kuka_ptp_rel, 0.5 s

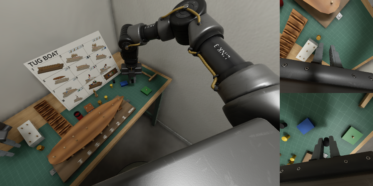R joints 100 10 -122 74 -63 17 -9, 612 -150 72, 1 0 -100, -28 -96 0, 16. L joints 124 58 -123 141 -75 8 -132, 355 357 163, 0 0 -100, -86 51 0, 18. Torso joints 709. Base. Camera 121 -25 598, 58 -20 -79, -33 -94 0

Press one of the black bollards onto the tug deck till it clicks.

R: PTP_REL {A1 6.63, A2 -4.24, A3 5.03, A4 20.18, A5 -0.42, A6 -2.78, A7 -0.86}
R: GRIP(0.0)
L: PTP_REL {A1 -0.10, A2 -0.08, A3 -0.01, A4 -0.02, A5 0.05, A6 -0.09, A7 0.05}
